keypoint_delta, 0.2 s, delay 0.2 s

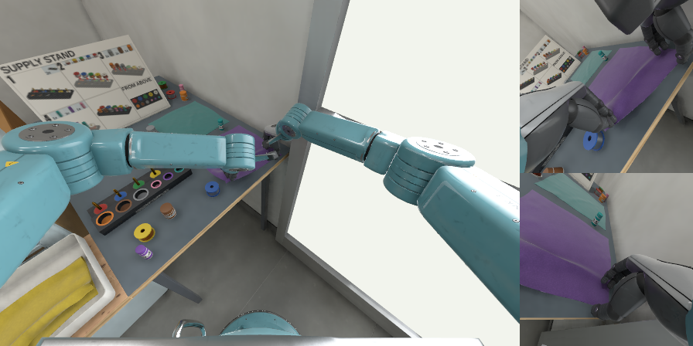R 43 494 513, 0 100 1, -35 -1 94, 45, tips 14 17 124, 23 76 126, 4 76 125. L -86 475 382, 0 100 0, 53 1 -85, 0, tips 11 -44 124, 21 -45 124, 5 -57 124. Base. Head 0 50. Camera 518, 0 77 64, 100 0 0

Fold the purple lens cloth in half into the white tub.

R500509500498501504501501495t501501500i498500499m500500500 Lt507474487i498515492m500504499 B500500500 E499500
